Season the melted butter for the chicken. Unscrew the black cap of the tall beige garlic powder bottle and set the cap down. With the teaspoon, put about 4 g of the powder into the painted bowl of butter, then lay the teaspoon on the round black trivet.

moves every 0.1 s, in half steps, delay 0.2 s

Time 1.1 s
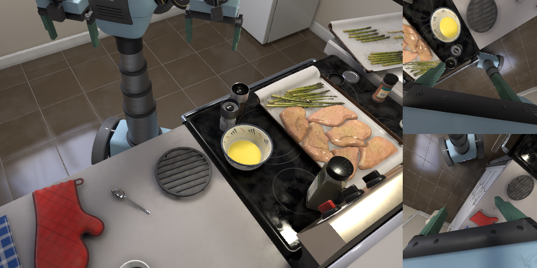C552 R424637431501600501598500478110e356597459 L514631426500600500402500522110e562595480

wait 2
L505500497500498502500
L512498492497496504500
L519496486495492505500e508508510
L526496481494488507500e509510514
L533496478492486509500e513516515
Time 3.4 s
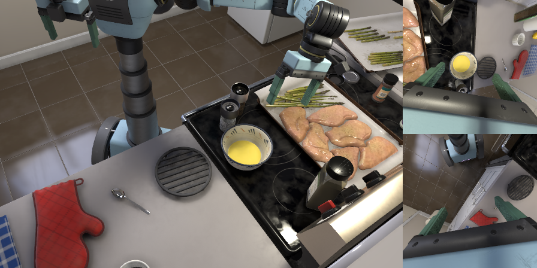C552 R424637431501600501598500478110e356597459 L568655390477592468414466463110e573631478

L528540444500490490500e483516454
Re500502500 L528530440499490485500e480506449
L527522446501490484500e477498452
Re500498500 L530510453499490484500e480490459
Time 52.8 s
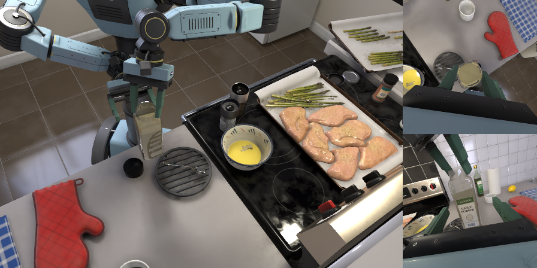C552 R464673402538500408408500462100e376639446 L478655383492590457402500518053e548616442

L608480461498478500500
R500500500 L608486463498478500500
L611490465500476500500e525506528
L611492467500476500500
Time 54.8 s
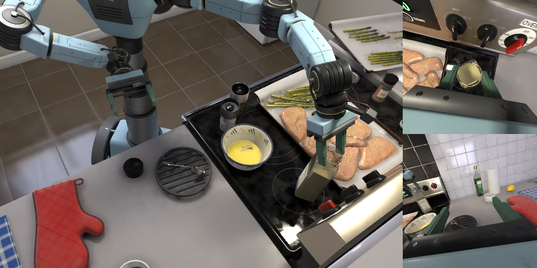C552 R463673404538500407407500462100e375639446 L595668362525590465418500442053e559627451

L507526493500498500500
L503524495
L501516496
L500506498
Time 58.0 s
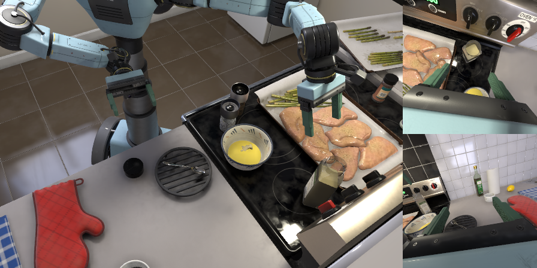C552 R463673404538500407407500462100e375639446 L586654378526590465420500440090e569628467

hold
hold
hold
hold
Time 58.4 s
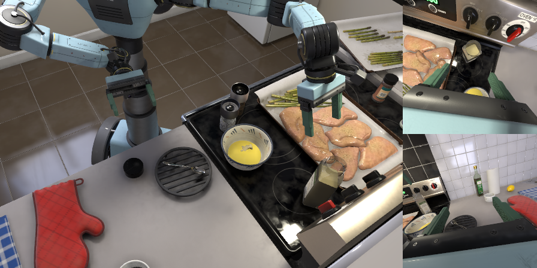C552 R463673404538500407407500462100e375639446 L586654378526590465420500440090e569628467

hold
hold
hold
hold
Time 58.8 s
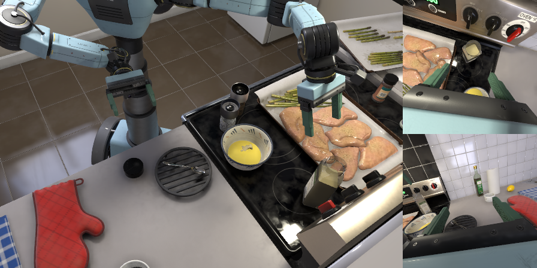C552 R463673404538500407407500462100e375639446 L586654378526590465420500440090e569628467

done
